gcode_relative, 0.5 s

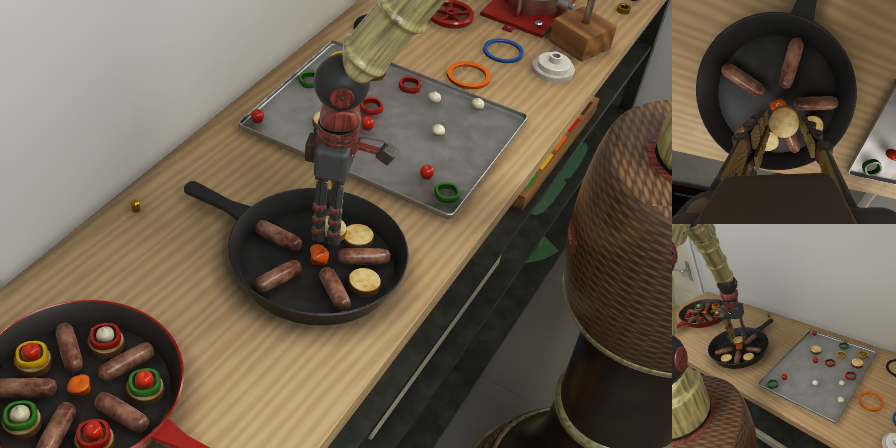R 610 27 98, -1 0 -100, -18 -98 1, 50. Base. Camera 621 1237 1226, -1 -73 -68, -100 -5 7

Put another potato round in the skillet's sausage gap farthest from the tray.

G91 G1 X27.9 Y82.4 Z-13.1 A-0.3 B-0.2 C-0.5 S47.1
